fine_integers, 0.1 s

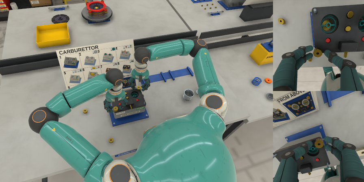R 431 -135 132, 0 0 -100, -58 -81 0, 31, tips 0 -25 146, 12 24 146, -12 24 146. L 391 38 131, 0 1 -100, -43 -90 -1, 30, tips 0 24 145, 12 -23 146, -12 -23 147. Base. Camera -35 287 932, 45 -40 -80, -60 -80 6
43071,-13536,13187,29887,-9639,18,3133,0,-2482,14586,1151,2371,14633,-1152,2350,14645,39079,3850,13123,-30536,6927,32,2999,0,2441,14540,1152,-2253,14643,-1151,-2283,14693,0,0,0

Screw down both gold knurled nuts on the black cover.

43070,-13529,13184,29889,-9636,16,2104,0,-1882,14486,1151,1971,14633,-1152,1850,14645,39082,3854,13098,-30537,6926,38,1969,0,1941,14540,1152,-1753,14643,-1151,-1683,14692,7,3,1
